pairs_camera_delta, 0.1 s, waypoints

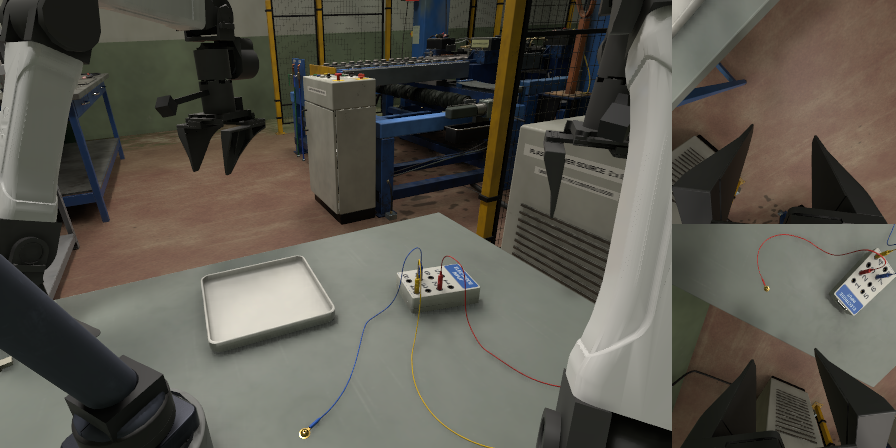R 293 -12 452, -3 91 42, -90 -20 38, 75. L -225 -103 710, 5 93 38, -89 -13 44, 75. Camera 313, -4 -90 -43

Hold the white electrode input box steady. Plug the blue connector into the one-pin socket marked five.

R: position x=-7 y=+0 z=+2 rotation rx=+0.0 ry=+3.6 rz=+3.0 | L: position x=+26 y=+6 z=-16
